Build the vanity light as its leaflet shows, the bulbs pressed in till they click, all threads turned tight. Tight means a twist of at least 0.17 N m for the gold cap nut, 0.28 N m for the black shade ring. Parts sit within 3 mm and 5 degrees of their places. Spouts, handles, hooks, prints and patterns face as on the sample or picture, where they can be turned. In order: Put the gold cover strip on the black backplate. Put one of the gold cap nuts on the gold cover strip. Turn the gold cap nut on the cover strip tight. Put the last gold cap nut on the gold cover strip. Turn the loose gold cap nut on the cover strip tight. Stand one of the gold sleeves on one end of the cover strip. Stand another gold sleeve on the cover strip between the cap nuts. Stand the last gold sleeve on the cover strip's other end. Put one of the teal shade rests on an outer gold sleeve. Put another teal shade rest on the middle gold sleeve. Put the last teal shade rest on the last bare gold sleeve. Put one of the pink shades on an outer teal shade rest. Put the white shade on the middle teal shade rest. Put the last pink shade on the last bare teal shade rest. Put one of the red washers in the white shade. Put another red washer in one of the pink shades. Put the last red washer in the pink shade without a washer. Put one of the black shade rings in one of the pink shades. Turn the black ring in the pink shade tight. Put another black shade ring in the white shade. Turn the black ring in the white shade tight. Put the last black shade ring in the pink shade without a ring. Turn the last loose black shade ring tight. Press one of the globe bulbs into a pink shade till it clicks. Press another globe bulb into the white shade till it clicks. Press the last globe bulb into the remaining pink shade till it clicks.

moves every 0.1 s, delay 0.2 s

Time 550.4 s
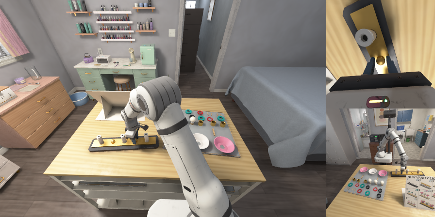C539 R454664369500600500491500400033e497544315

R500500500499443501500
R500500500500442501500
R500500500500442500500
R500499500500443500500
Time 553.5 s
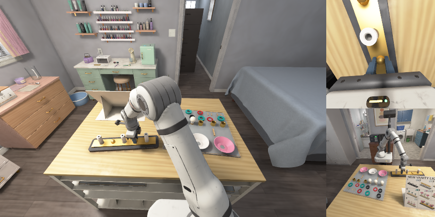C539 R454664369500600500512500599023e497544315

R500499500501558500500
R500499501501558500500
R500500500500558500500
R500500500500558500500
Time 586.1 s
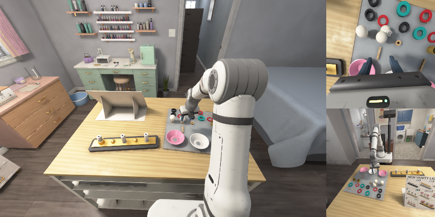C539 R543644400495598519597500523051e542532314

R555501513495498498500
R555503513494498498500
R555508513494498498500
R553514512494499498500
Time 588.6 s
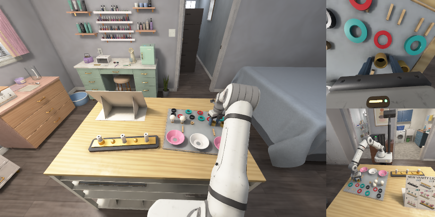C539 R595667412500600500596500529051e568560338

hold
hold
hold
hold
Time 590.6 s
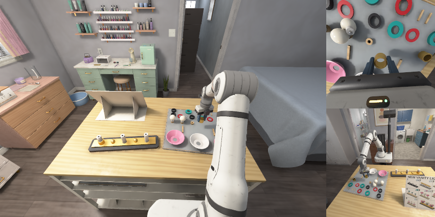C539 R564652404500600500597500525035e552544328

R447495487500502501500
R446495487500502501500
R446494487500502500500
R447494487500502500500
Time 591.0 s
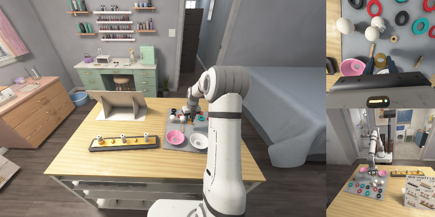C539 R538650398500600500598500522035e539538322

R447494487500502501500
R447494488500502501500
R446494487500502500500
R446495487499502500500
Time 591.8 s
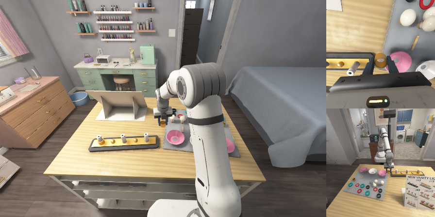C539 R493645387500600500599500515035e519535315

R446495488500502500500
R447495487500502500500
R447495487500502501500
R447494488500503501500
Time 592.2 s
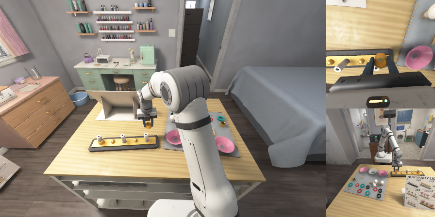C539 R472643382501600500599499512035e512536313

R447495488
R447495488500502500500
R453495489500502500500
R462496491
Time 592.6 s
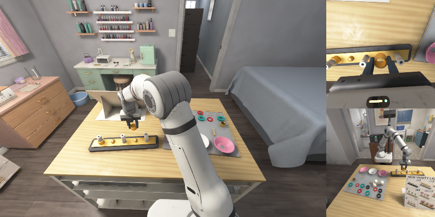C539 R447641376501600500600499509035e499540312

R476498494500501501500
R488498497
R496499499
hold
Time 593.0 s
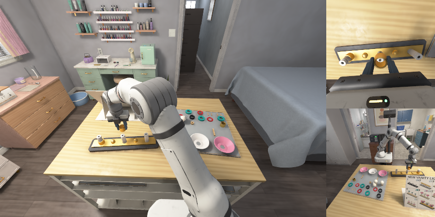C539 R436640373500600500600500507035e494543311

hold
hold
R501503492
R502507485
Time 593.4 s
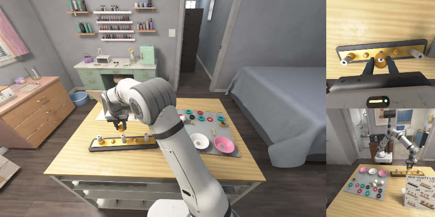C539 R435640373500600500600500507035e493543311

R502513485
R501517491
R500520496
R500520498
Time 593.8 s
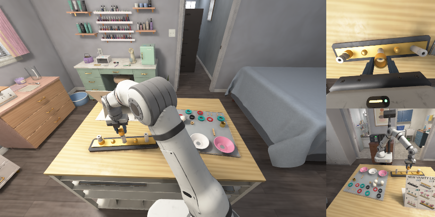C539 R436644368500600500600500507035e493542309

R500523500
R501526500
R501527500
R500523500
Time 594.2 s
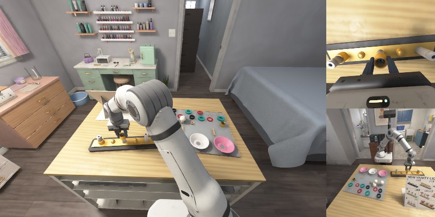C539 R436653368500600500600500507035e491544311

R500516500
R500509499
hold
R500500500
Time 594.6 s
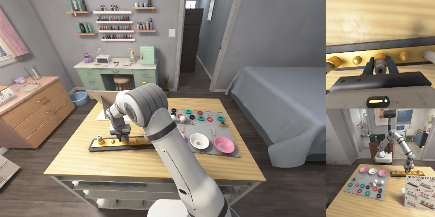C539 R436662368500600500600500507035e488549314

hold
hold
R500500500500500500511
hold
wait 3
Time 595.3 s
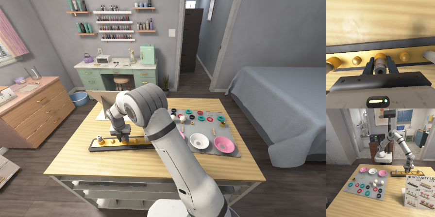C539 R436662368500600500600500507043e488549314

hold
R500493500
R500483500
R500472500
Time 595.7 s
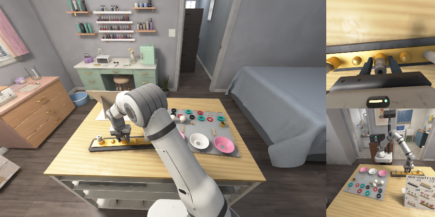C539 R436662368500600500600500507046e488549314

R500466500
R501467500
R504475500
R515484503
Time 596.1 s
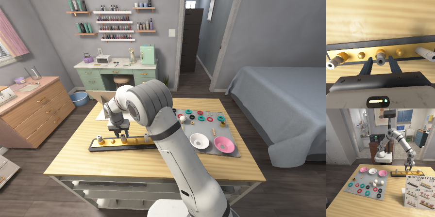C539 R436650368500600500600500507046e491545311

R531491507
R545495510500500500504
R551497512
R553499512
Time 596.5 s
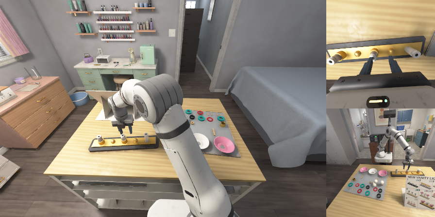C539 R448644370500600500600500507047e499538309

R553500512
R554500511
R553500512
R553499512
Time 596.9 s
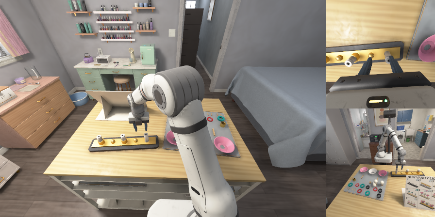C539 R467644375500600500600500507050e507535309

R553500512
R553500512
R553500512
R553499511
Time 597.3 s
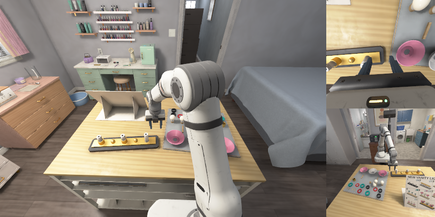C539 R493644381500600500600500507050e520532310

R553499511
R553500512
R553500512
R553500512
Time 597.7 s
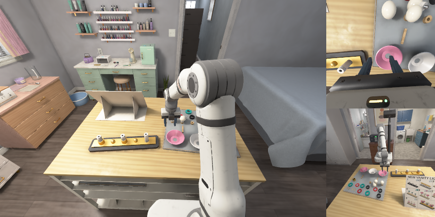C539 R513644386500600500600500507050e527531311

R553500512
R553500512
R552500512
R552499512
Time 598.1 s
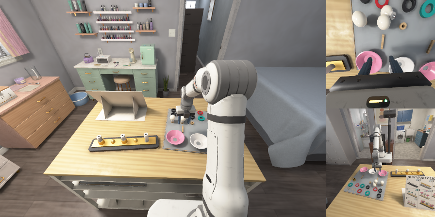C539 R538644392500600500600500507050e539533315

R553500512
R553500512
R553500512500500500500
R553500512
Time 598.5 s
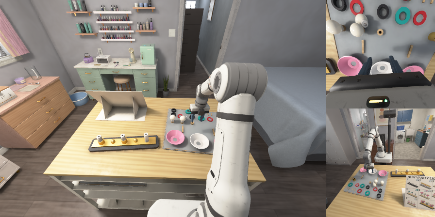C539 R558644396500600500600500507050e546535318

R553501512
R553503512
R552506512
R551512512
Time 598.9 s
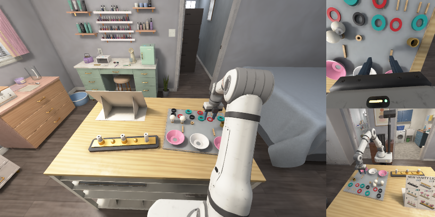C539 R580644402499600500600501507050e556540323

R550517511
R545520510
R536520508
R525516505
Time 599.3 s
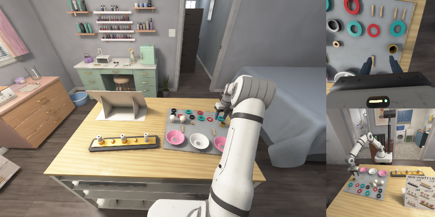C539 R602650406500600500600500507050e568550329

R514510503
R506504501
hold
R500500500
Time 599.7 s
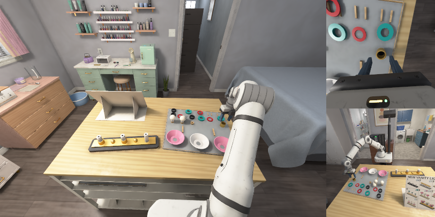C539 R611656409500600500600500507050e575558333

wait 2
R500510500
R500520501
R500525501
R500523500
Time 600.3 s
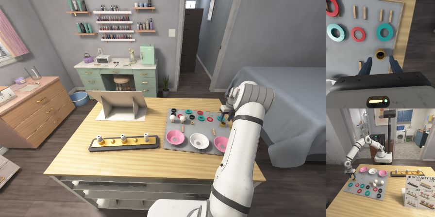C539 R612659409500600500600500507050e575560335

R500516499
R500510499
hold
hold
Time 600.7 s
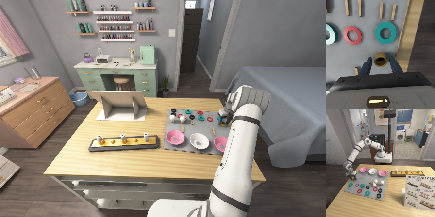C539 R612667409500600500600500507050e576563336

R500499500500500500481
hold
hold
hold
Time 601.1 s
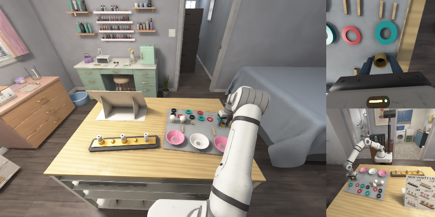C539 R612668409500600500600500507050e576563336

hold
hold
hold
R500500500500500500495
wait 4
R500489500
R499479500
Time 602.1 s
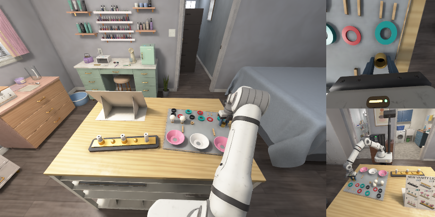C539 R612668409500600500600500507035e576563336

R494474498
R486478496
R471480494
R457482491
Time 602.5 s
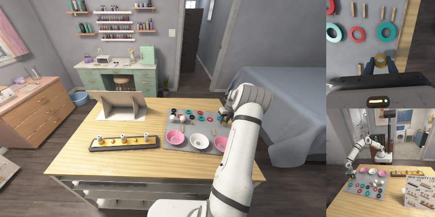C539 R610660409500600500600500507035e575560334

R448486488
R446490487
R446492487
R445493487
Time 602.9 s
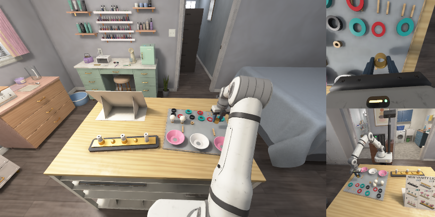C539 R592653404500600500600500507035e566549330

R445493487
R445494487
R445493487
R445493488
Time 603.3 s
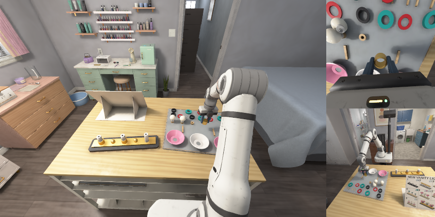C539 R568650399500600500600500507035e554541324

R446493488
R446494487
R445493487
R445493487
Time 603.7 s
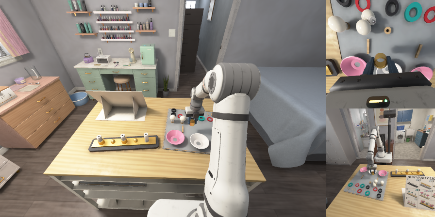C539 R545648393500600500600500507035e543535319

R445493488
R446494488
R445494488
R445494487
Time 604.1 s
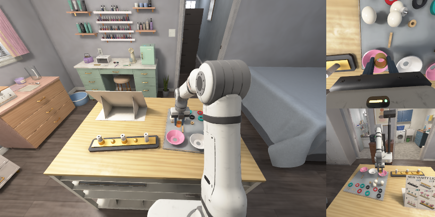C539 R519645387500600500600500507035e531532313

R445493487
R446493488
R445493488500500500500
R446494488
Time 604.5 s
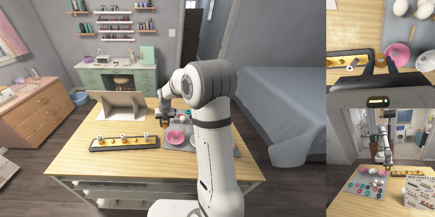C539 R495642382500600500600500507035e521531310

R452495489
R461496491
R475497494
R487498497
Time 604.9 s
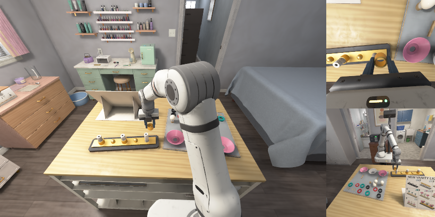C539 R477640377501600500600499507035e515532308

R496499499
hold
hold
R500502492
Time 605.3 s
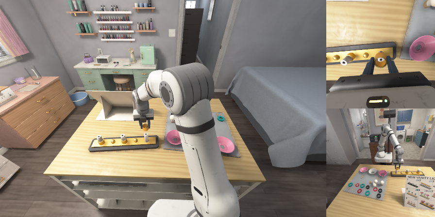C539 R471639376500600500600500507035e512533308

R501506485
R501511485
R501516491
R500519496
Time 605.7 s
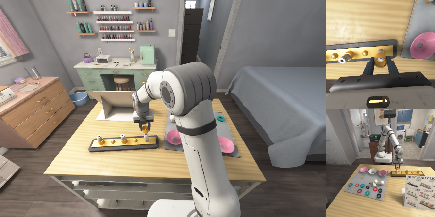C539 R472641372500600500600500507035e512532306

R500520499
R500523500
R501527500
R500527499
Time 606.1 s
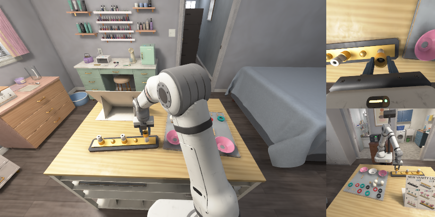C539 R472649371500600500600500507035e510533308

R500523499
R500516500
R500510500
hold
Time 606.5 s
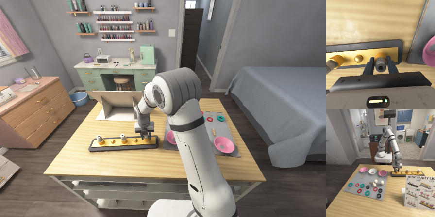C539 R472661370500600500600500507035e507538314

hold
hold
R500500500500500500512
hold
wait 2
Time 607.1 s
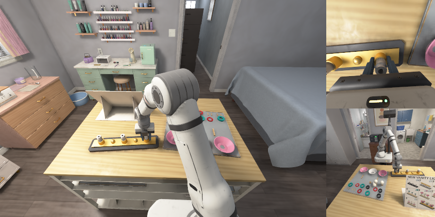C539 R472662371500600500600500507035e506538314

hold
hold
R500498500
R500488500
R500477500
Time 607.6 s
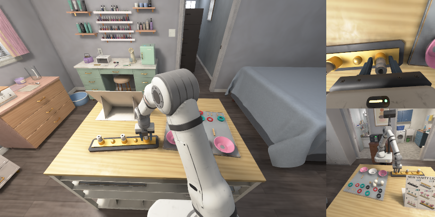C539 R472662371500600500600500507047e506538314

R500468500
R501466501
R503472503
R508481507
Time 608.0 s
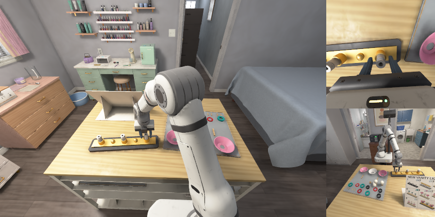C539 R472653371500600500600500507047e509535310

R519490518
R531494530500500500521
R538498536
R540499538
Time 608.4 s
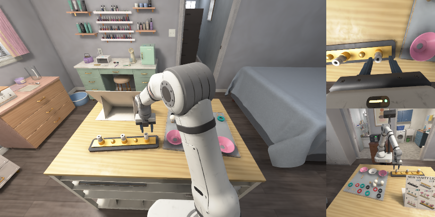C539 R476644374500600500600500507047e513532308

R540500537
R540500538
R540501538
R540500538
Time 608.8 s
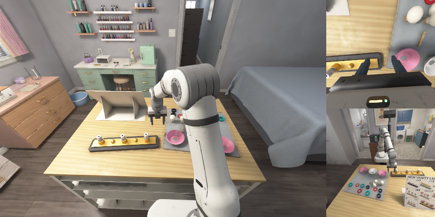C539 R492644390500600500600500507067e519536316

R540500537
R540500537
R540500538
R540500538
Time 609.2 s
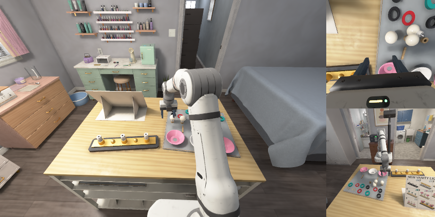C539 R511644408500600500600500507068e528544329

R540502538
R540504537
R539508537
R538513536
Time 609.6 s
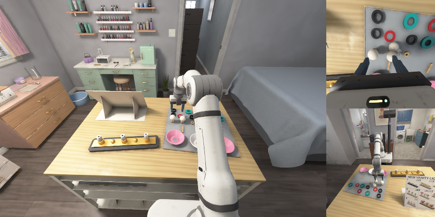C539 R528644425500600500600500507068e535555339

R537519535500501500500
R535524533
R530525528
R523521521
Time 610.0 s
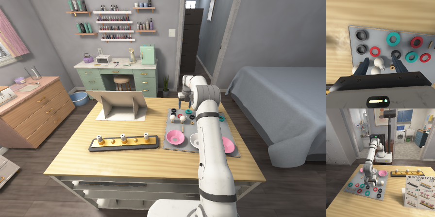C539 R542649438500600499600500507068e541568348

R514513513
R507507507
R503503503
hold
